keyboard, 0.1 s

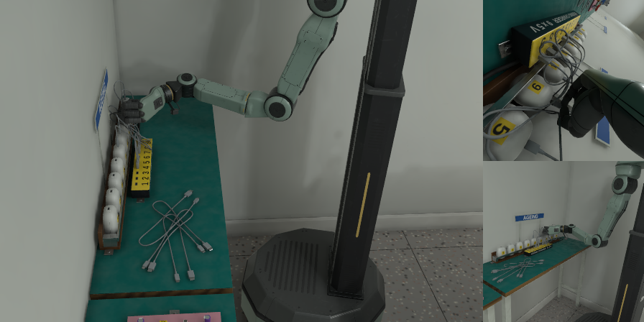R -387 979 1722, -99 13 1, -1 2 -100, 0, tips 21 47 129, 25 63 132, 8 54 76, -13 52 68. Base. Camera 1114, 2 56 83, 100 -4 0

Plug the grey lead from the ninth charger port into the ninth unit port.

> f2
